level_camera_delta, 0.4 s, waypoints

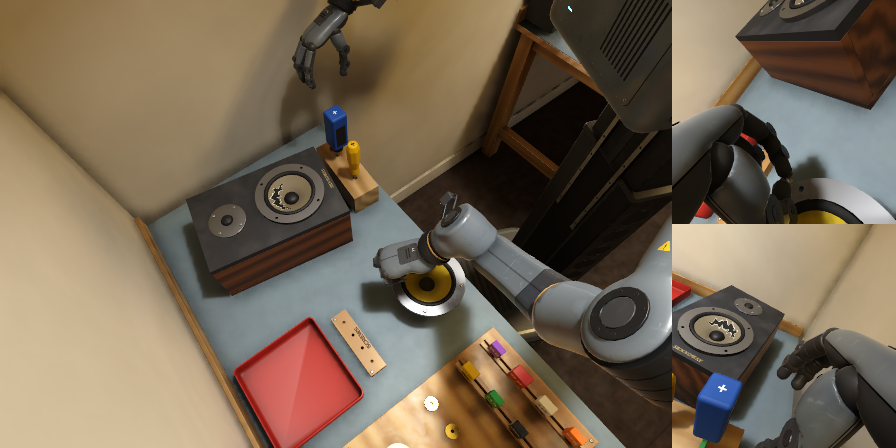R -77 655 737, 2 97 -25, -89 -9 -44, 64, tips 17 6 123, 27 87 125, 6 87 125, -16 87 121. L 56 825 333, 0 100 0, 100 0 8, 0, tips 16 -36 108, 25 -53 109, 6 -44 67, -13 -41 60. Base. Camera 928, -7 87 48, 100 9 0

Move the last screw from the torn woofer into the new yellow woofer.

R500500500500500500501t500500500i500500500m500500500r500499500 L504501501t501496498i500502499m500500500r500500500 B500500500
